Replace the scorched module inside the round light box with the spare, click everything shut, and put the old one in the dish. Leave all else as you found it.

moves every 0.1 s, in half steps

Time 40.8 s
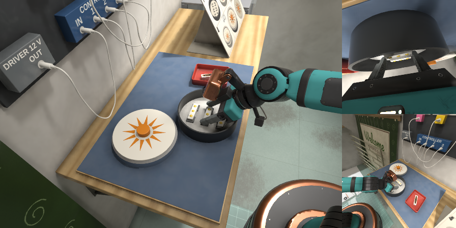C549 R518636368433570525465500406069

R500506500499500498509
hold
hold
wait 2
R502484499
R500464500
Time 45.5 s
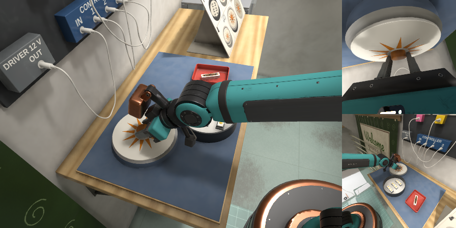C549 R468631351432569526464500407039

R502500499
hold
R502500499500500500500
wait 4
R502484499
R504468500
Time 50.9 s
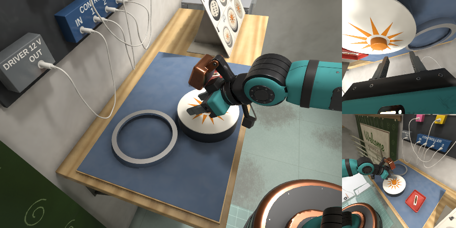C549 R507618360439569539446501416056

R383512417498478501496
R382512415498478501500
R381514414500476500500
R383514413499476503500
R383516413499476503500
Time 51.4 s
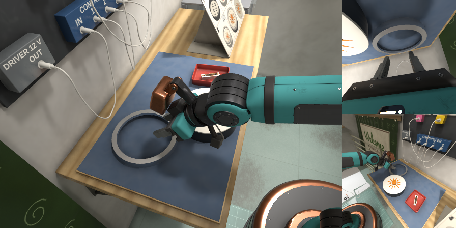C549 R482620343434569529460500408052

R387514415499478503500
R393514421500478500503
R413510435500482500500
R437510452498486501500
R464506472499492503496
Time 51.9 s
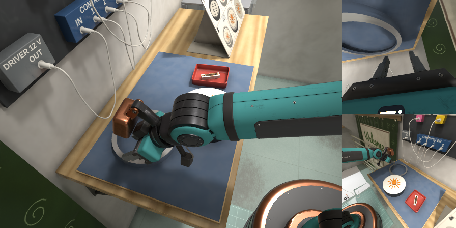C549 R463622329431569521472500404055

hold
hold
R499500498
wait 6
R504500499
hold
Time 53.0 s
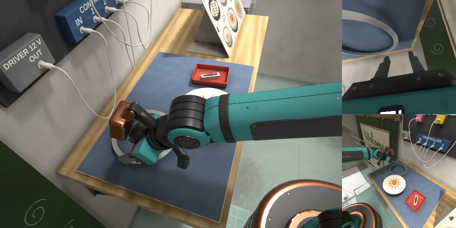C549 R462622328430569520473500404051

hold
hold
R502518499500500500492
R502536499500500500482
R502556499
R502564501
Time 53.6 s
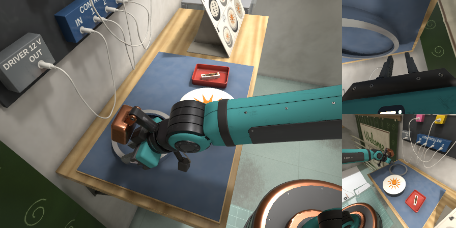C549 R462627328430569520473500404033

R502560501
R502548499
R502530499
hold
hold
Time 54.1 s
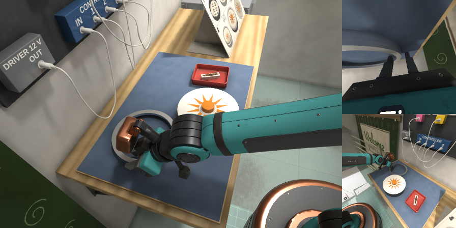C549 R462636328430569520473500404033

R502502499500500500468
hold
hold
hold
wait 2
R500486500
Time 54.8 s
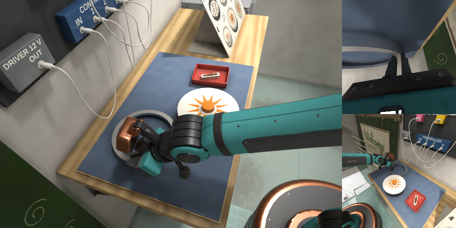C549 R462636328430569520473500404012

R500468500
R502436499
R506412500
R524404510500504500500
R547410520502506499500
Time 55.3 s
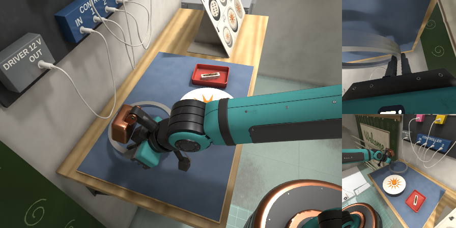C549 R463623328430569520472500404012

R578438534502512499500
R601470545502516499500
R617492551500518500500
R622500553500520500500
R627502555502520499500
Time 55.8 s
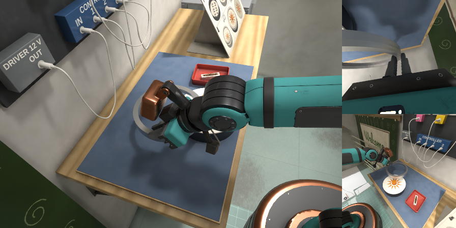C549 R482616337432569527463499407012

R626504555502520499500
R618510551502518499500
R603516545502516499500
R572526531502512499500
R541532517
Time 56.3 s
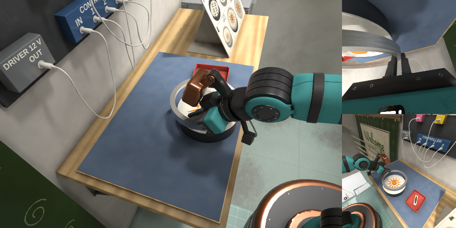C549 R505617347436568535452500412012

R517528507
hold
hold
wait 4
R500504500
hold
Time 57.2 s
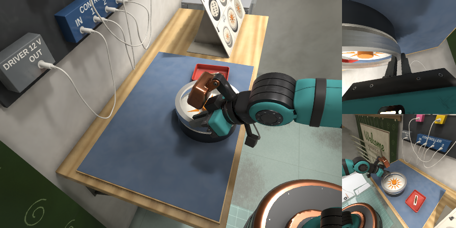C549 R507621348437569536451500413012

hold
hold
R502512499
R502522499
R502530499
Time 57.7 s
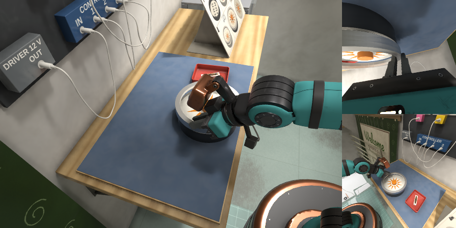C549 R507623348437569536451500413012

R502532499500500500500
R501530502
R501526502498500501500
R501518502
R502510499
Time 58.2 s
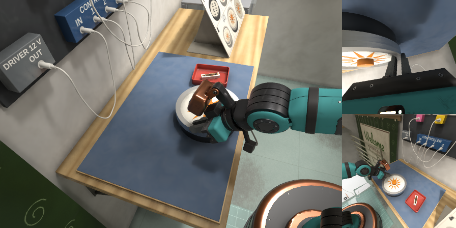C549 R507627348436568536451500413012

hold
R502506499498500501518
R500504500
R500502500
hold
hold
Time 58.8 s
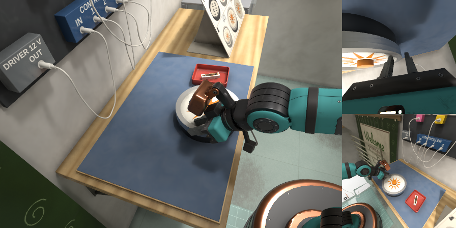C549 R507627348436568535451499413030

hold
R502486499
R502468499500500500507
R512436500499502498500
R524414505498504497526
R544396509497508495500
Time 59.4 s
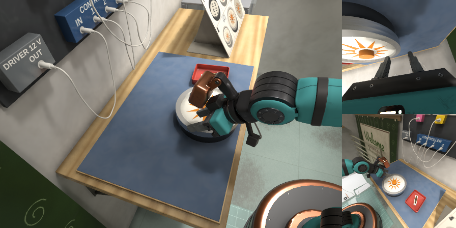C549 R508618348437569535450499414056

R561392513499512494517
R571394514498514492500
R569402513497514492507
R557420511497512492500
R544442509498510494500
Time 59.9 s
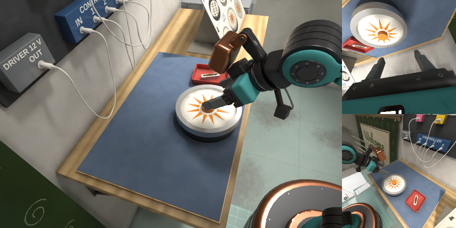C549 R521597351444573539443500418081

R526466506
hold
hold
hold
hold
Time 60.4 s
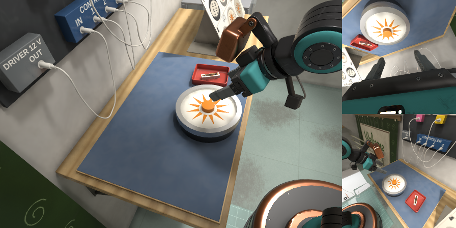C549 R524592351446574540441500420081

hold
hold
hold
hold
hold
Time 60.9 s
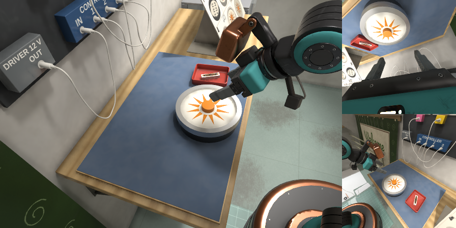C549 R524592351446574540440500420081

done
